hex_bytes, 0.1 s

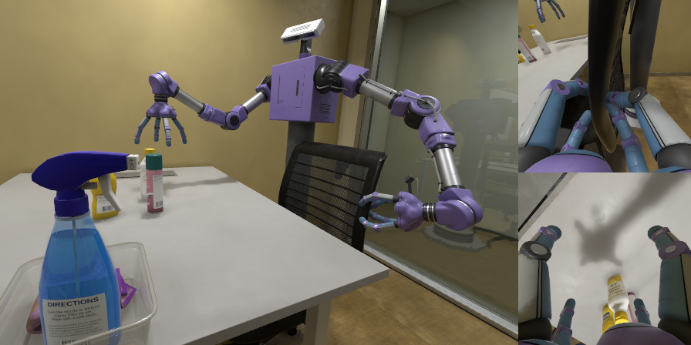R -461 119 1209, 0 100 0, 58 0 -82, 195, tips 0 -110 179, 109 0 179, 0 109 179, -109 0 179. L 418 302 876, -69 26 68, 48 -54 69, 42, tips 0 16 177, 38 -1 178, 1 -46 178, -13 5 177. Camera 353, 1 20 98, 100 -6 0

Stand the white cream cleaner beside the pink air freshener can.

8008008008008008000008008008008008008008008008008008008008137EE819800800800DCD8008238178248008187F77DE8177DB7F3818
